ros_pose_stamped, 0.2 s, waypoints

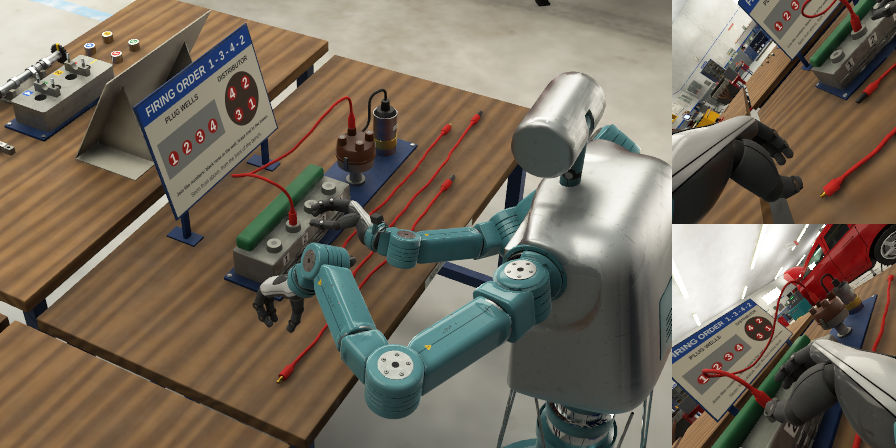R 646 15 921, 90 43 -9, 43 -90 -2, 28, tips 15 25 125, 24 69 126, 7 68 125. L 523 358 945, 0 8 -100, -100 2 1, 28, tips 15 -26 124, 23 -68 126, 6 -68 126. Base. Camera -292 1533 2339, 39 -67 -63, -87 -50 -1
right_pose: {position: {x: 0.6465, y: 0.0146, z: 0.9212}, orientation: {x: -0.721, y: -0.156, z: -0.658, w: 0.154}}
right_gripper: {position: 0.0281}
right_thumb: {thumb_x: 0.0151, thumb_y: 0.0251, thumb_z: 0.1246}
right_index: {index_x: 0.0237, index_y: 0.0685, index_z: 0.1256}
right_middle: {middle_x: 0.0067, middle_y: 0.0678, middle_z: 0.1253}
left_pose: {position: {x: 0.5233, y: 0.3579, z: 0.9453}, orientation: {x: -0.699, y: 0.714, z: 0.031, w: 0.028}}
left_gripper: {position: 0.0275}
left_thumb: {thumb_x: 0.0155, thumb_y: -0.0257, thumb_z: 0.1244}
left_index: {index_x: 0.0232, index_y: -0.0681, index_z: 0.1259}
left_middle: {middle_x: 0.0061, middle_y: -0.0683, middle_z: 0.1255}
base: {forward: 0.0000, left: 0.0000, turn_left: 0.000}

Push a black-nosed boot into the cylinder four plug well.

right_pose: {position: {x: 0.5931, y: -0.0286, z: 0.9328}, orientation: {x: -0.791, y: -0.263, z: -0.536, w: 0.135}}
right_gripper: {position: 0.0285}
right_thumb: {thumb_x: 0.0159, thumb_y: 0.0246, thumb_z: 0.1239}
right_index: {index_x: 0.0237, index_y: 0.0680, index_z: 0.1255}
right_middle: {middle_x: 0.0071, middle_y: 0.0685, middle_z: 0.1247}
left_pose: {position: {x: 0.5235, y: 0.3577, z: 0.9452}, orientation: {x: -0.700, y: 0.713, z: 0.030, w: 0.027}}
left_gripper: {position: 0.0283}
left_thumb: {thumb_x: 0.0153, thumb_y: -0.0258, thumb_z: 0.1244}
left_index: {index_x: 0.0230, index_y: -0.0677, index_z: 0.1258}
left_middle: {middle_x: 0.0071, middle_y: -0.0691, middle_z: 0.1256}
base: {forward: 0.0000, left: -0.0004, turn_left: 0.000}
